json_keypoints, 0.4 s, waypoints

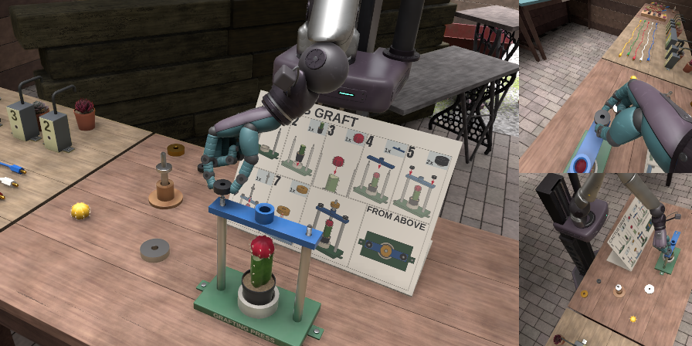R 580 19 1061, 47 5 -88, 9 -100 0, 12, tips 14 27 124, 15 65 125, 7 45 63, -10 42 56, -22 41 51. Base. Camera 1140 333 1479, -78 -35 -52, -44 90 5
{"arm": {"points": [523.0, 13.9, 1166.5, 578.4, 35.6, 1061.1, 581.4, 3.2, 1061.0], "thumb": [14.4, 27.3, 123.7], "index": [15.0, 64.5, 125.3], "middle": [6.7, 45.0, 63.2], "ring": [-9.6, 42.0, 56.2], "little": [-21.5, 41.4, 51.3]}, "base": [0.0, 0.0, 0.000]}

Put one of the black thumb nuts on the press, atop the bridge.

{"arm": {"points": [522.8, 14.3, 1158.2, 578.8, 29.7, 1052.7, 580.7, 9.8, 1052.7], "thumb": [16.0, 44.0, 119.2], "index": [17.7, 47.8, 120.2], "middle": [6.7, 45.1, 63.2], "ring": [-9.7, 42.2, 55.8], "little": [-21.2, 41.4, 51.4]}, "base": [0.0, -0.1, 0.000]}
